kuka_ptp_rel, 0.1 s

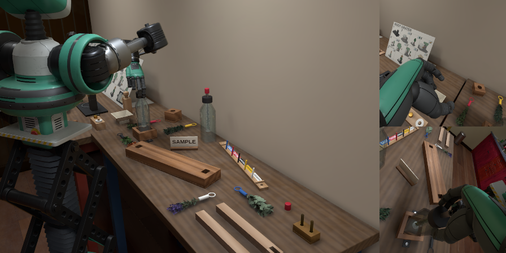R joints 102 16 -111 75 114 -111 -165, 441 -105 214, -1 0 -100, -75 -66 1, 49, tips 15 14 125, 24 79 126, 6 78 126, -10 40 66, -22 39 59. L joints 14 24 -3 133 34 -78 57, 477 135 305, 28 -66 -70, -95 -29 -11, 32, tips 15 -14 124, 15 -79 126, 7 -43 74, -10 -40 66, -21 -39 59. Torso joints 344. Base. Camera -949 -1057 724, 82 42 -38, 44 -90 -4

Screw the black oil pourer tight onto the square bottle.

R: PTP_REL {A1 0.00, A2 0.04, A3 0.09, A4 -0.11, A5 0.18, A6 -0.07, A7 0.29}
R: GRIP(41.3)
R: SET_thumb({thumb_x 0.0, thumb_y 0.9, thumb_z 0.0})
R: SET_index({index_x 0.0, index_y -0.9, index_z 0.0})
R: SET_middle({middle_x 0.0, middle_y -1.2, middle_z 0.0})
L: GRIP(31.7)
